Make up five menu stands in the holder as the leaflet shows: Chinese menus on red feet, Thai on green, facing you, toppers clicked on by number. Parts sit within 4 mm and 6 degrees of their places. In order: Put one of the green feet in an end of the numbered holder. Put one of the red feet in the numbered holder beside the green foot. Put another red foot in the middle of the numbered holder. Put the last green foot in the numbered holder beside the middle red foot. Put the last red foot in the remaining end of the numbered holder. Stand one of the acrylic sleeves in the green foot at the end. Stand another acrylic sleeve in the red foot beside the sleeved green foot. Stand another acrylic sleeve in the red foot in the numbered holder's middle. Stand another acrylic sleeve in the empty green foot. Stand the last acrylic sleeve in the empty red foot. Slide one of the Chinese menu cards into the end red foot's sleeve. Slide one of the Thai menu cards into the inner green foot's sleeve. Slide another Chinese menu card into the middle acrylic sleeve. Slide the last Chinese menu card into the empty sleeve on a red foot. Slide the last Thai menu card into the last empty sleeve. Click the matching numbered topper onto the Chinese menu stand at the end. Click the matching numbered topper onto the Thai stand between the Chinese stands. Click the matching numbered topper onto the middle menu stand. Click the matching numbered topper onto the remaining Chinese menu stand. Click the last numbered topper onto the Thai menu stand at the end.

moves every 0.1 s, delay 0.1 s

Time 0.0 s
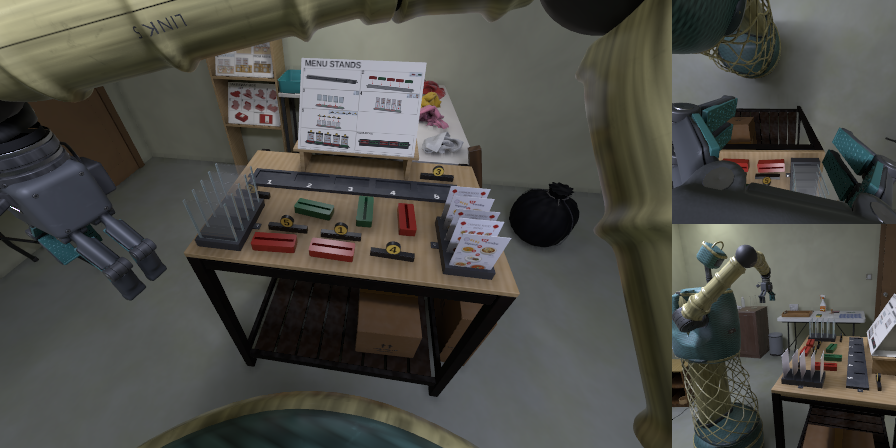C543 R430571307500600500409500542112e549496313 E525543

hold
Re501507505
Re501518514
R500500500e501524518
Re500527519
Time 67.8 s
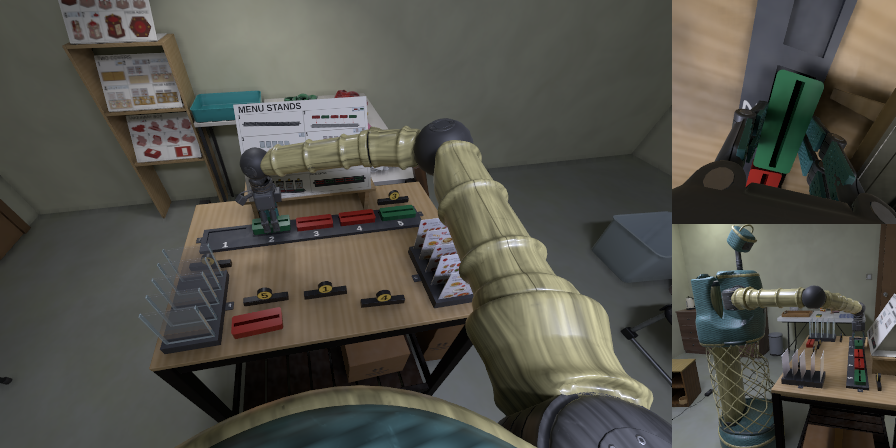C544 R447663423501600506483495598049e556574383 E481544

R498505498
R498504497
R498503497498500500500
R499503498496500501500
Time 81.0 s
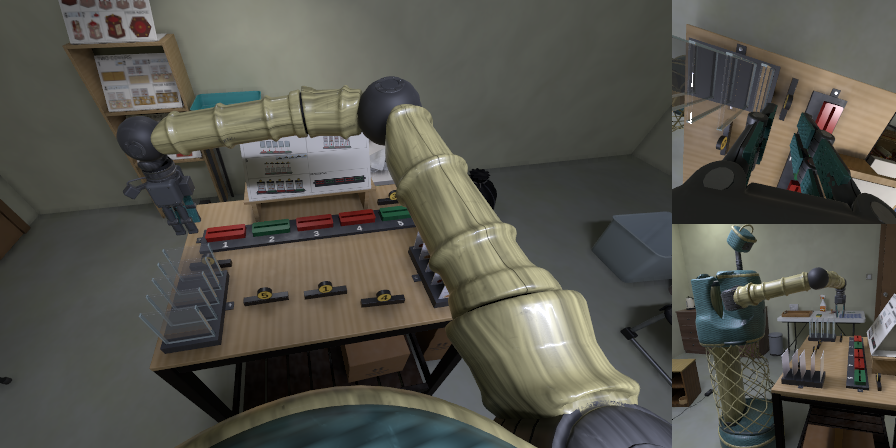C544 R406624380500600501483499599030e525553378 E481544

R497494478
R498501486
R500507492
R500508497
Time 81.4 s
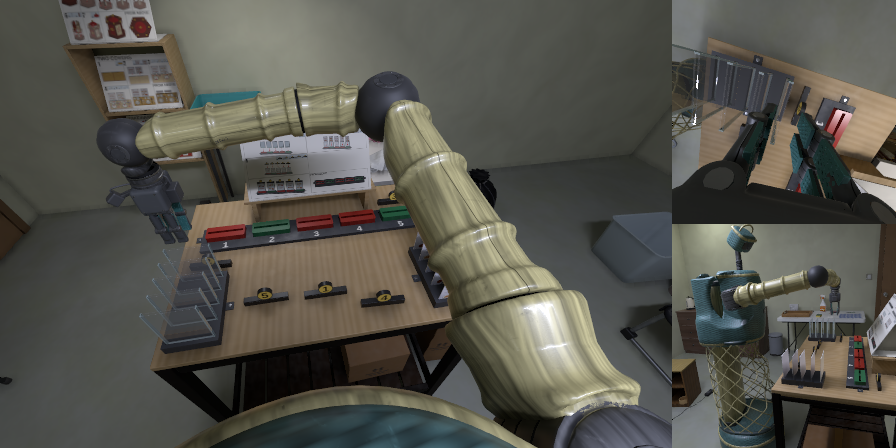C544 R405621371500600500483500599030e524551377 E481544

R500504500
R500501500
hold
hold
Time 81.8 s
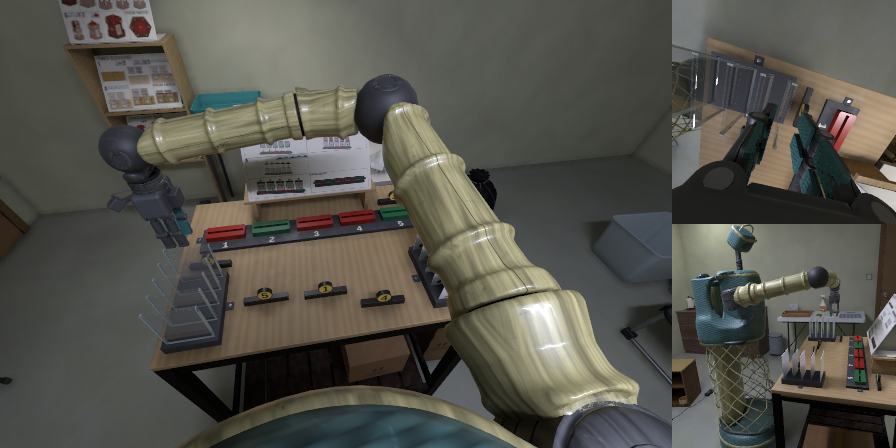C544 R405624370500600500483500599030e523552377 E481544

R500501500500499500496
R500507500
R501515500
R501523500
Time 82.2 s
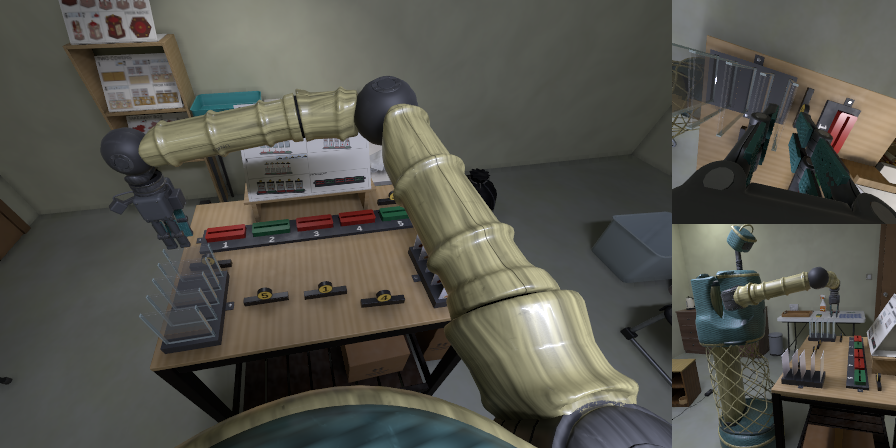C544 R405626370500600500482500598026e523553378 E481544

R501526500
R500521500
R500511500500500500497
R500504499
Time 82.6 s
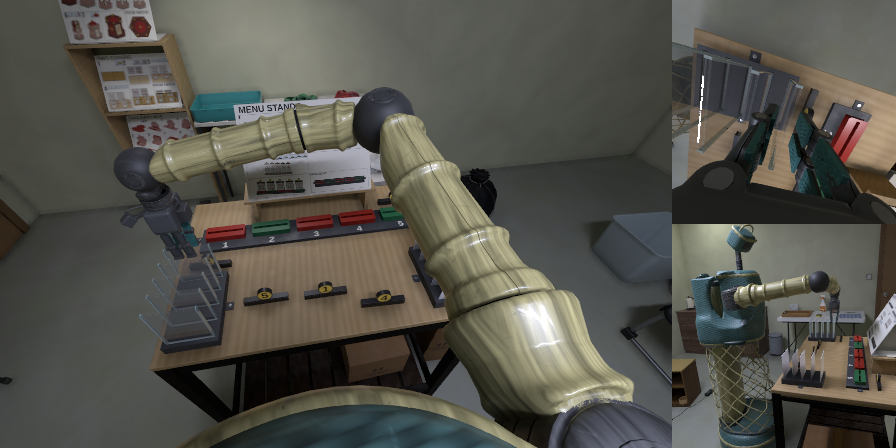C544 R405636370500600500483500598026e523558378 E481544

hold
hold
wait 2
R500500500500500500477
hold
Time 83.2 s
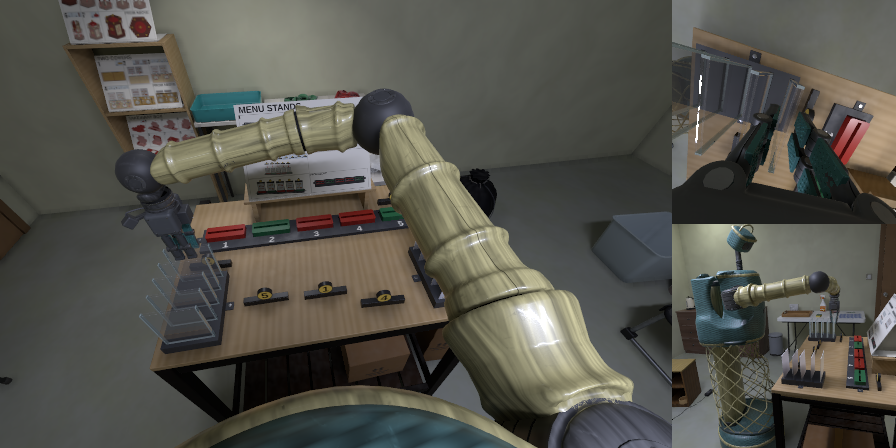C544 R405636370500600500483500598020e523558378 E481544

hold
hold
R500496500
R500490500
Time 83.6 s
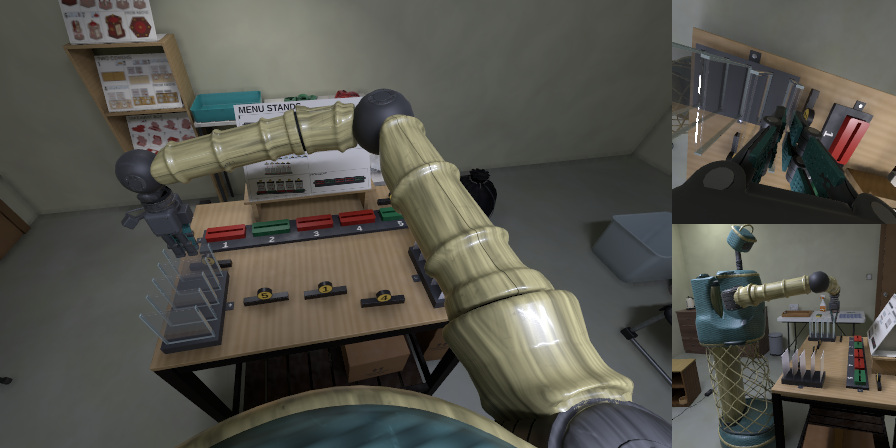C544 R405637370500600500483500598007e523558378 E481544

R500480500
R502469500
R508467503
R518473508e520490502
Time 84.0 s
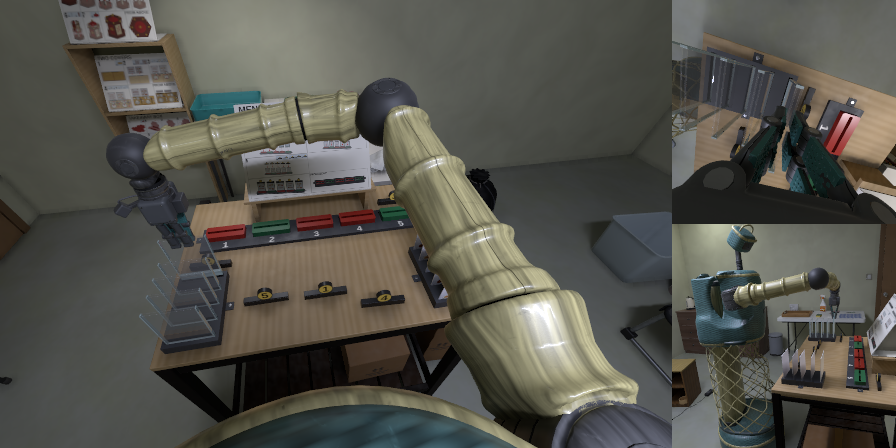C544 R406626370500600500482500598007e524554378 E481544

R529483514
R542493521
R551498524
R554499525500501500500
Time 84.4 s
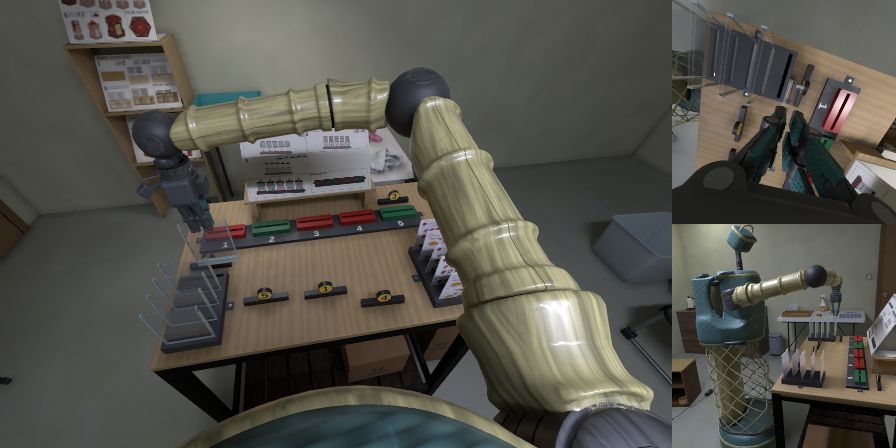C544 R421620377500600500483500598007e537550379 E481544

R554499525e554503501
R554499526
R554500526
R555499526
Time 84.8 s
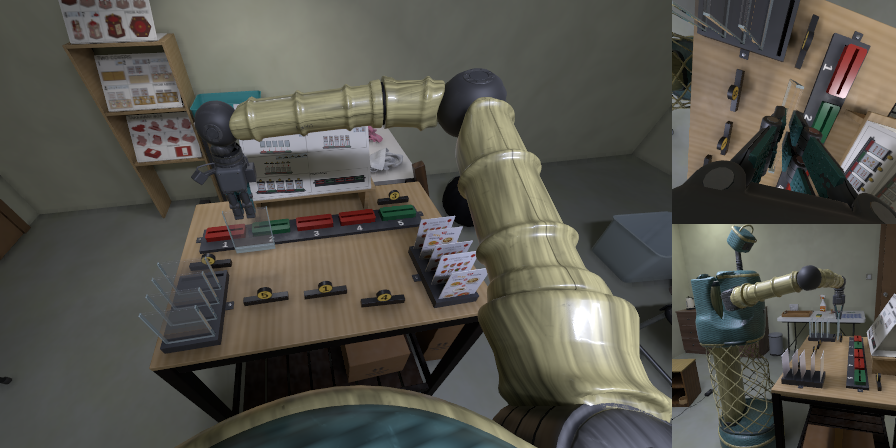C544 R445620389499600500483500599007e562551380 E481544

R555499525e551504492
R555499526e548508491
R554500526
R554499526
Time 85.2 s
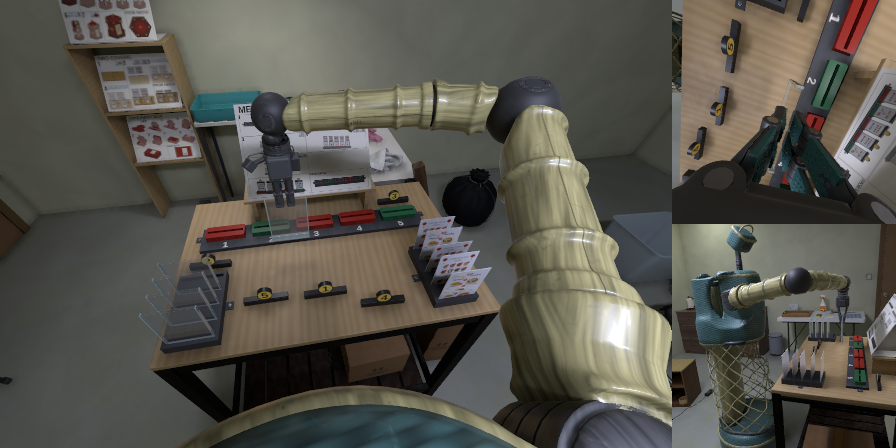C544 R470620400499600500483500599007e584553376 E481544

R554498525
R554499525
R554500526e539508484
R554500526e536509484
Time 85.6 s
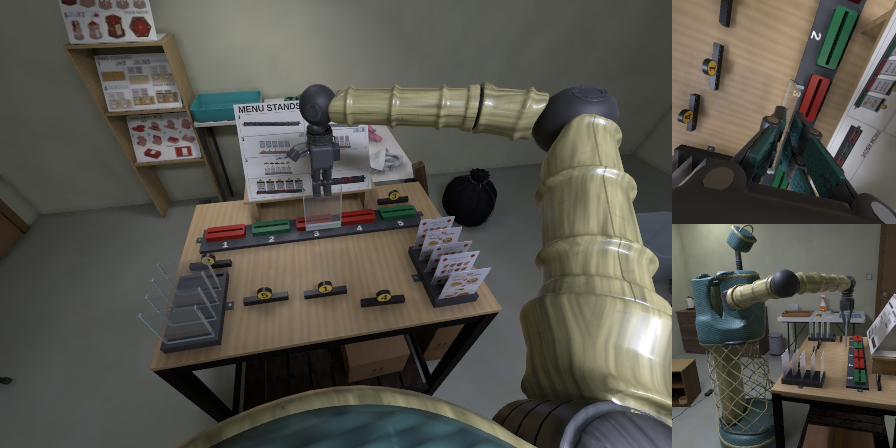C544 R495620412500600500483500599007e604554370 E481544

R554500525e534507483
R554499525e531506483
R553499525
R553499525
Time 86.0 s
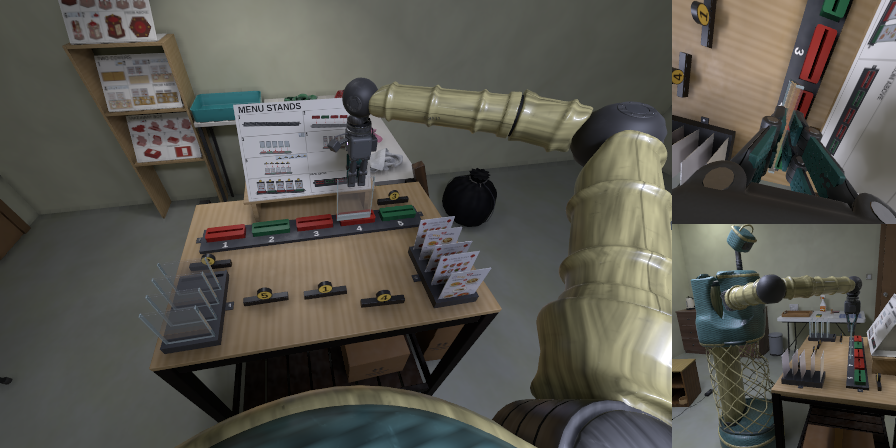C544 R519620423500600500483500599007e620558362 E481544

R552499525
R549498524
R545499521
R540499518e514507490
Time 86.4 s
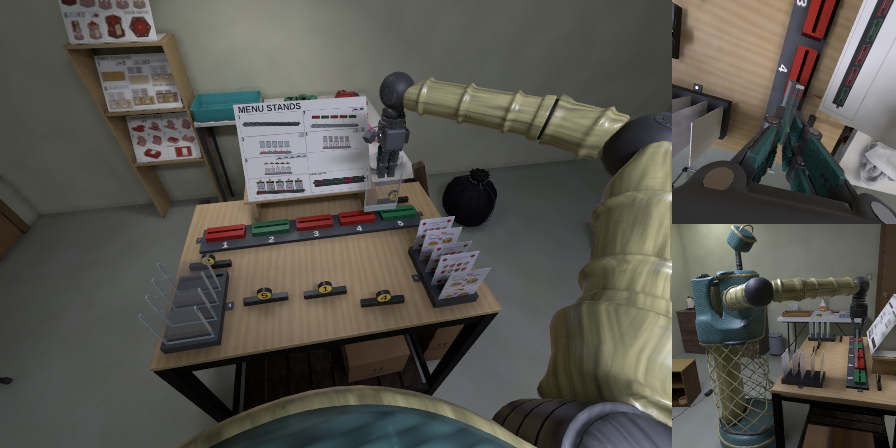C544 R539620433499600500483500599007e630560355 E481544

R533501516
R527504513
R519507509
R509510504
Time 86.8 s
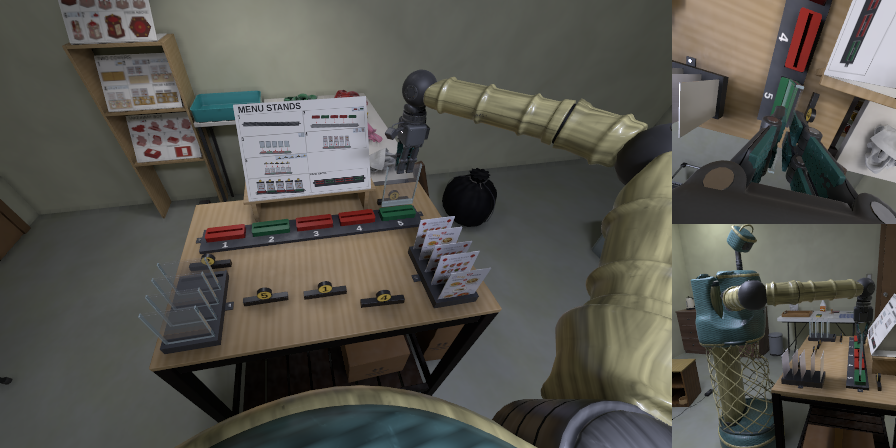C544 R556621441500600500483500599007e635562351 E481544

R502509501
R500506500
R499502499
R499500499
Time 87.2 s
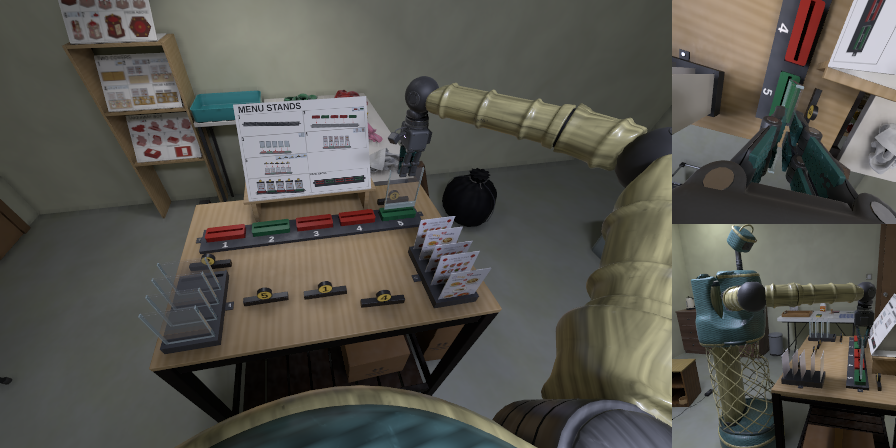C544 R558625442500600500483500599007e636563351 E481544

hold
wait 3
R498498499
hold
hold
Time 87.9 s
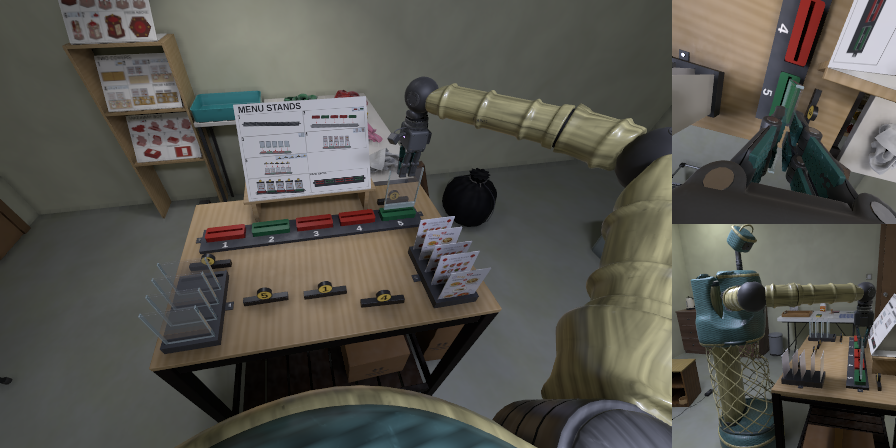C544 R558625442500600500483500599007e636563351 E481544

hold
R500502498
R500505496499501500500
R500506497
R499506499
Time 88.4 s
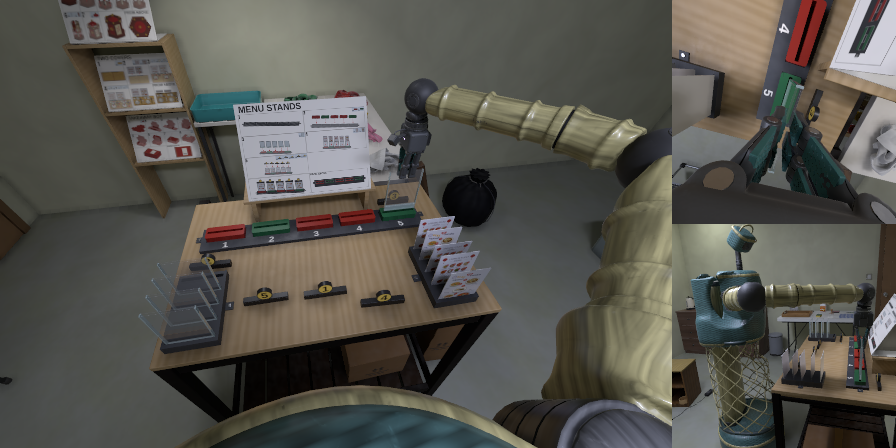C544 R558627441500600499484501599007e636564351 E481544

R499509499
R499511499
R500514499500500500500
R501517500
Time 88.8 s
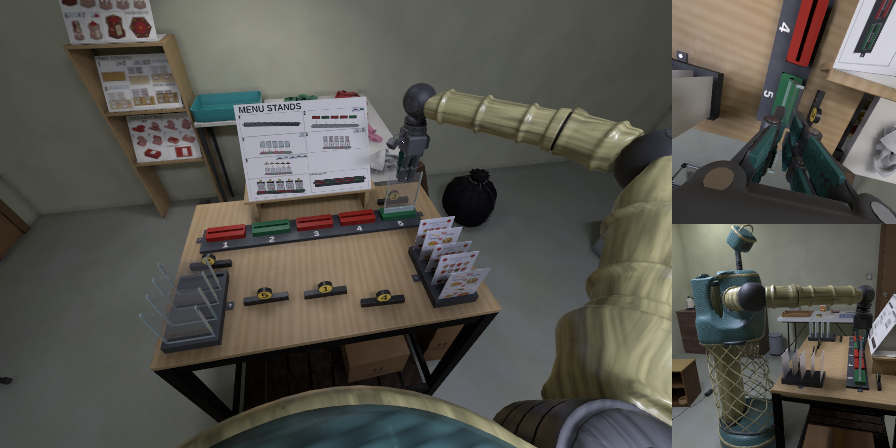C544 R558629441501600500484500599007e636564352 E481544

R502516501
hold
hold
hold
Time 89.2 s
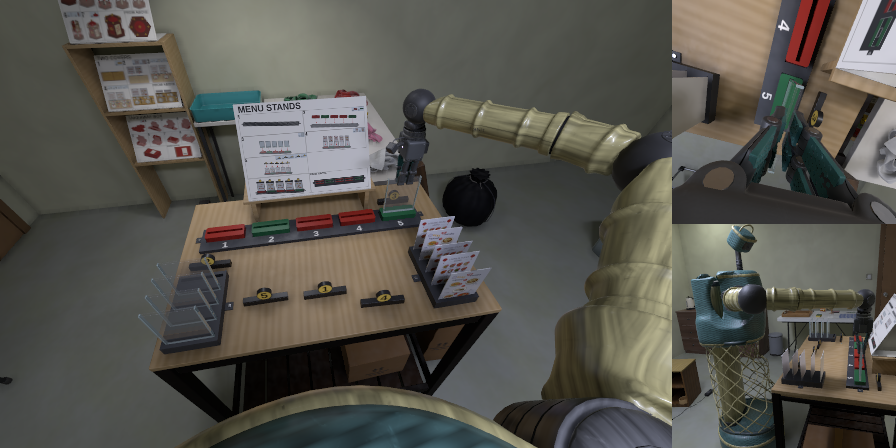C544 R557633441499600499484501599007e636565351 E481544

R501501500500500499509
hold
R501501499500500499510
R500501499500500499505
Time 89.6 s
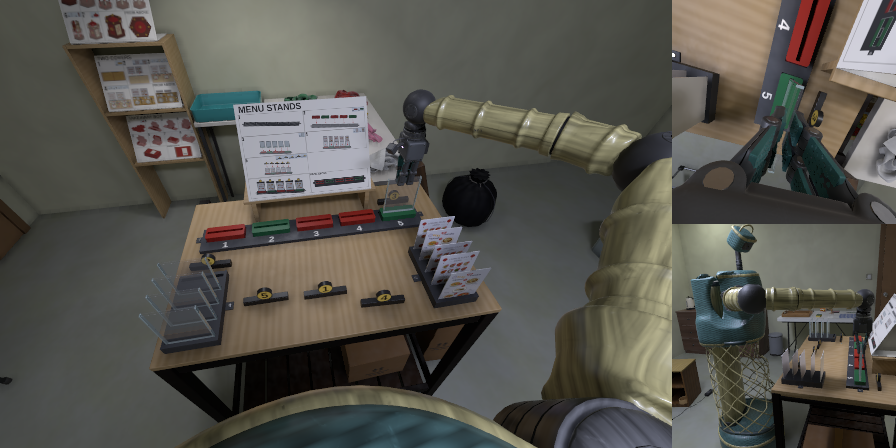C544 R557633441500600500484500599008e636565351 E481544

R499499500500500500497
R499493500
R499486499500500500504
R497477497
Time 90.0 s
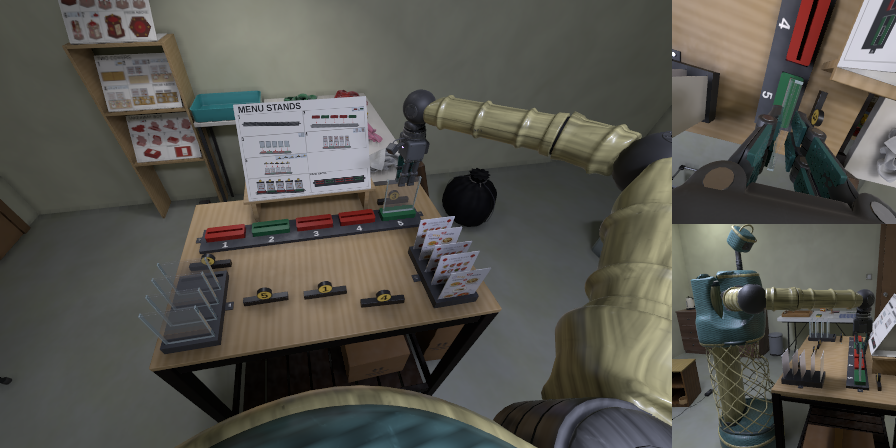C544 R558632441500600500484500599015e636565351 E481544

R493471496
R482474491
R470483484e492496506
R458492477e489499509
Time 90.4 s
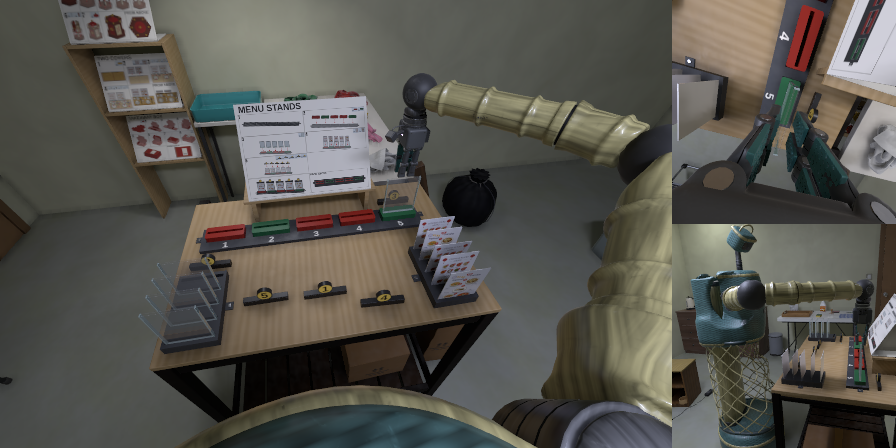C544 R556623440500600500484500599018e635561351 E481544

R450499473
R446501470
R444501469
R444501469
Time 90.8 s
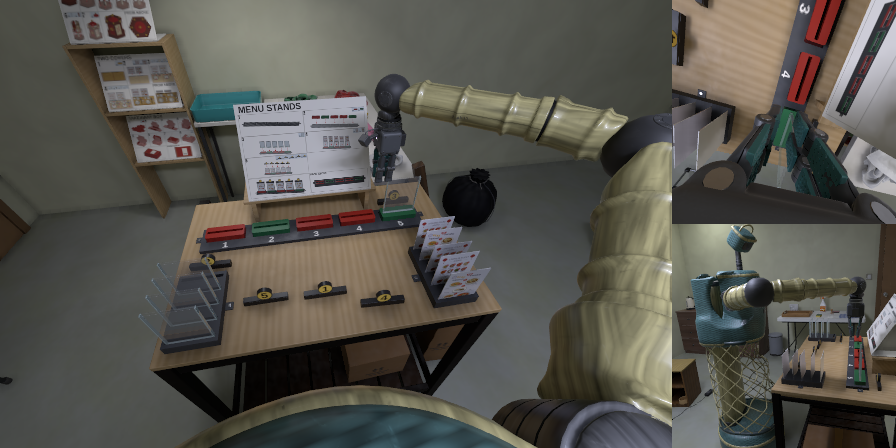C544 R533620427500600500484500599018e629560356 E481544

R445501470500500500503e472497518
R445501470
R444502470
R444501469
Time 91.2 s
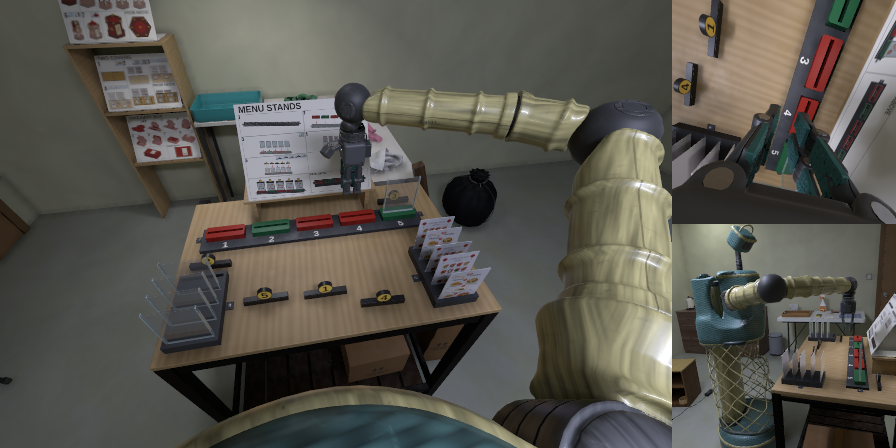C544 R512621416501600500484500599021e617557363 E481544

R445501469e462497518
R445501469
R445502470499499501500
R445501470
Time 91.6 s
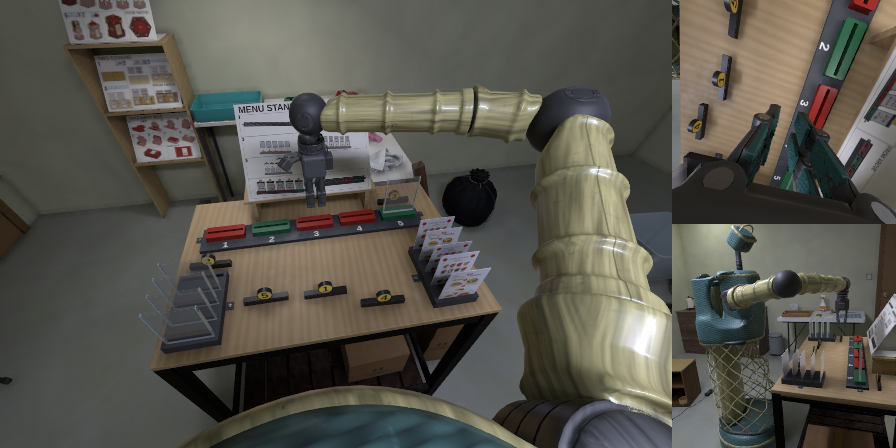C544 R487621402501600500484500599021e600554372 E481544

R445501470500500501503e454496513
R445501470e451499512
R445502470e449498510
R445502470e447497508
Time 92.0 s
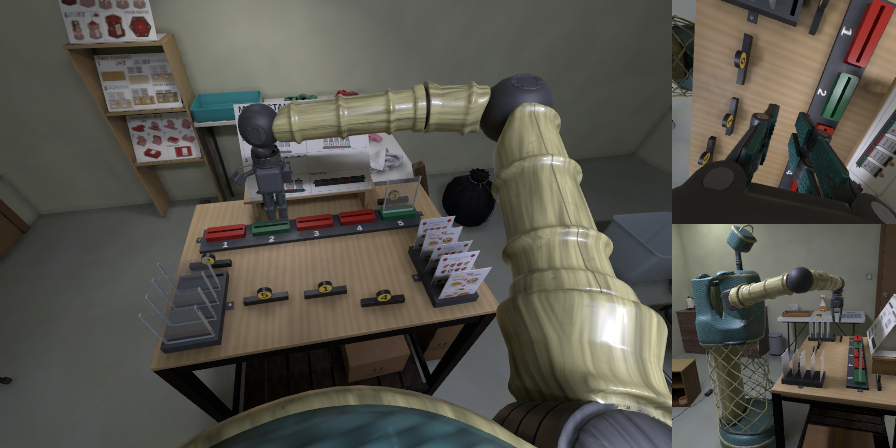C544 R463622389500600500483500599024e578552378 E481544

R445501469e446499506
R445501469
R445502470
R448501472
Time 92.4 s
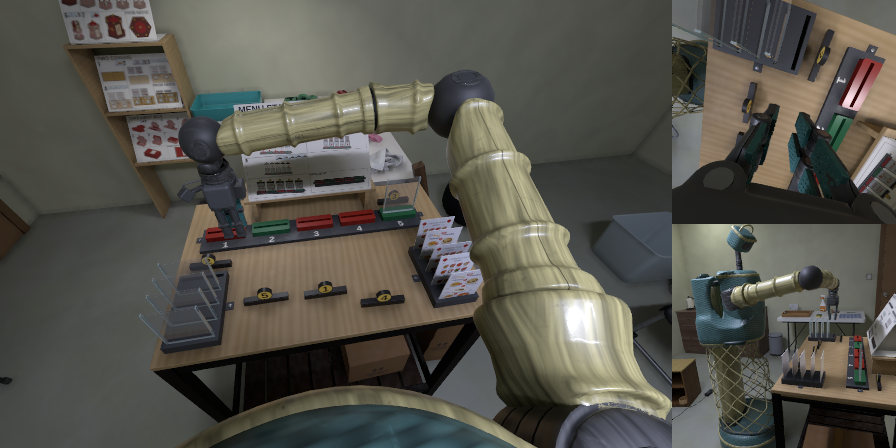C544 R435623374500600500483500599024e554551380 E481544

R452501473
R459505477e458506496
R466510481
R477517488
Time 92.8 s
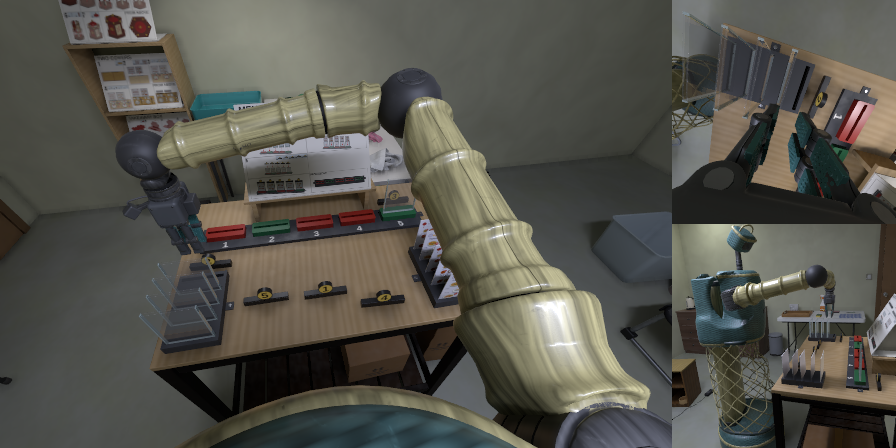C544 R414624363501600500484500599024e532551379 E481544

R487521493
R495521496
R499518499
R500512501
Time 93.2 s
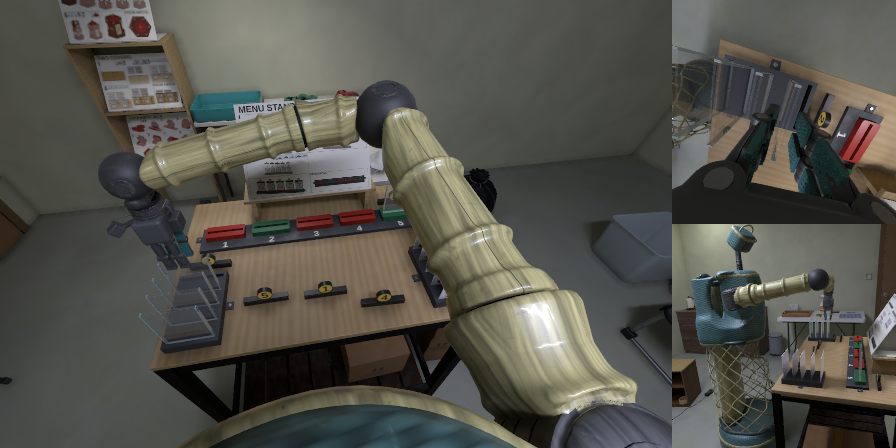C544 R407633359500600500483500599024e523555378 E481544

R500506500
hold
hold
hold
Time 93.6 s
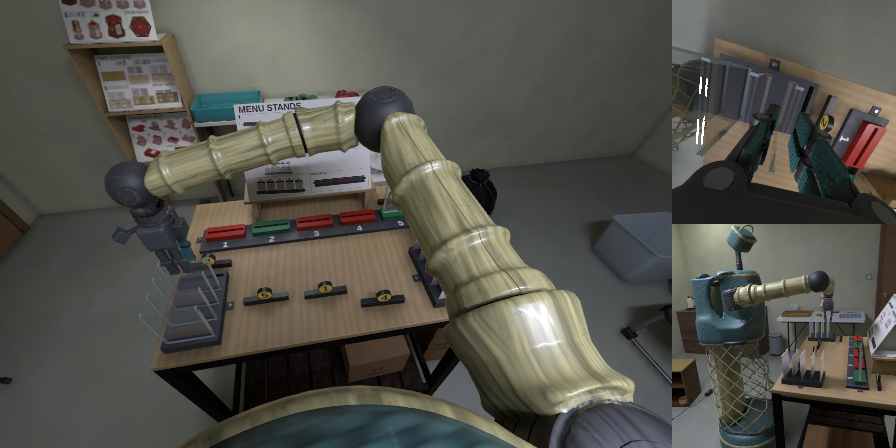C544 R407636359500600500483500599024e523557378 E481544

hold
R500500500
R501501500
hold
R501500500
hold
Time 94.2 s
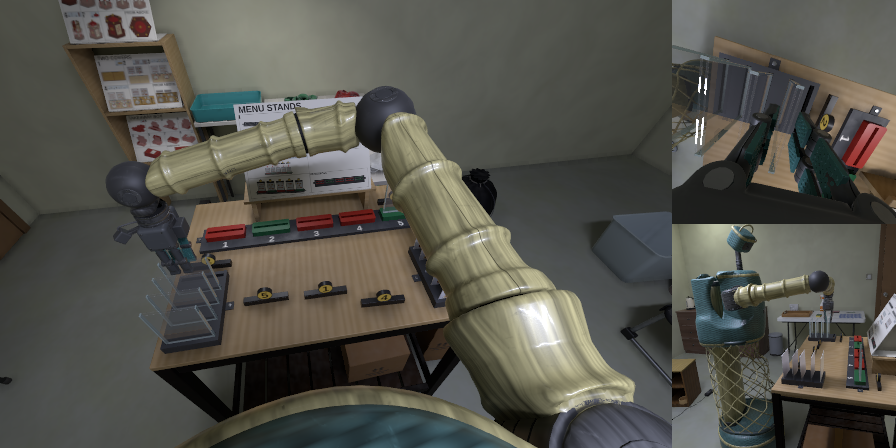C544 R407636359500600500483500599024e523557378 E481544

hold
R500500500500499500475
hold
hold
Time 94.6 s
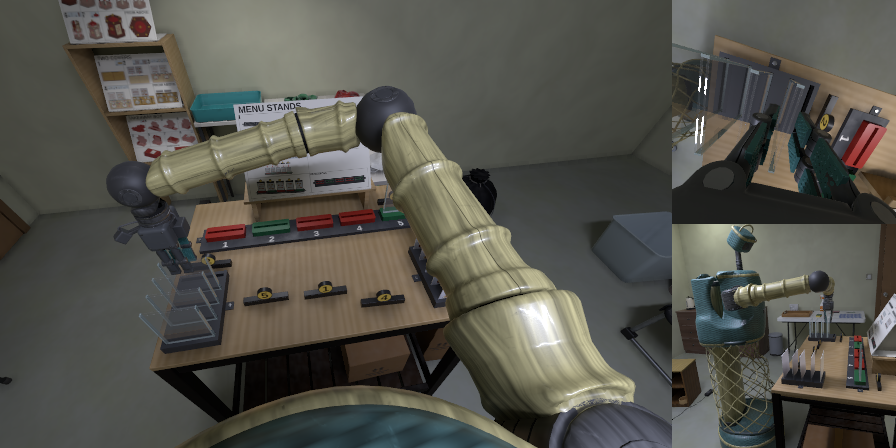C544 R407636359500600500483500599024e524557378 E481544

hold
R499499500
R500493500
R500485500
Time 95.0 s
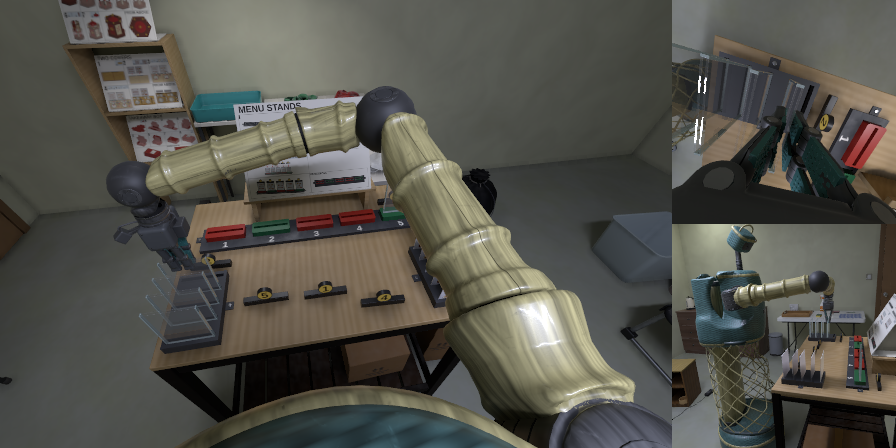C544 R407636359500600500483500598007e524557378 E481544

R501474500
R504466502
R513469508
R523478515e526492503
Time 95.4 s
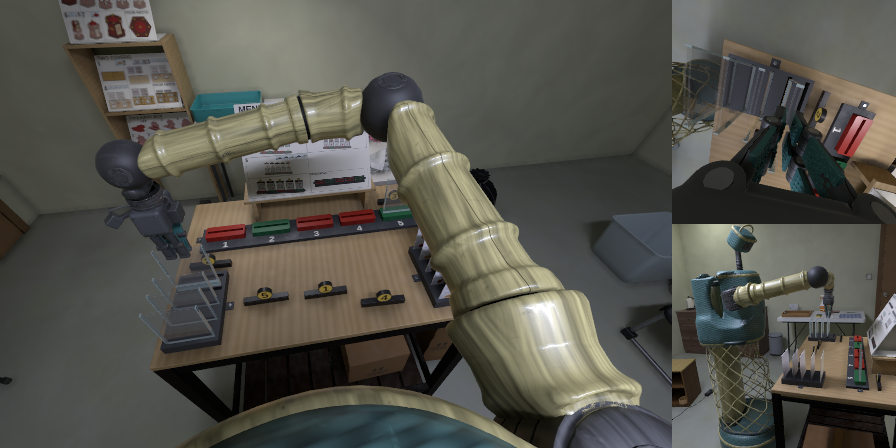C544 R409624360500600500482500598007e526552378 E481544

R536489525e539500506
R546496532
R551499534
R552499535
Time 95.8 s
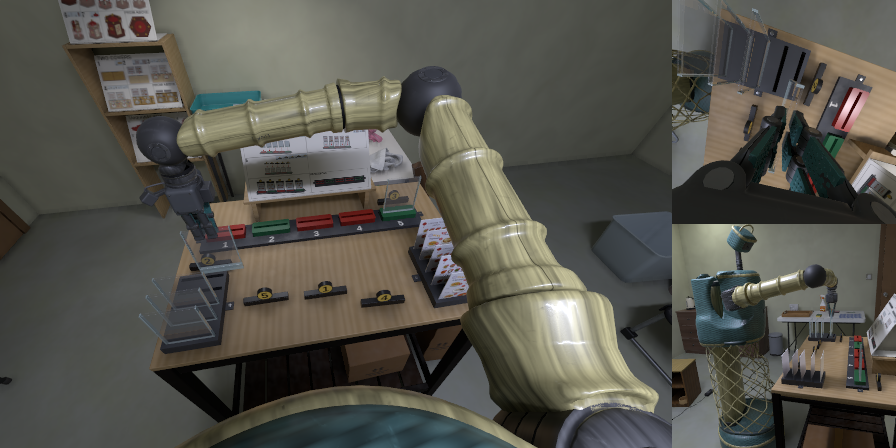C544 R426620371499600500483500598007e542550379 E481544

R552499535
R552499535500501499500e549506498
R552499535
R552500535
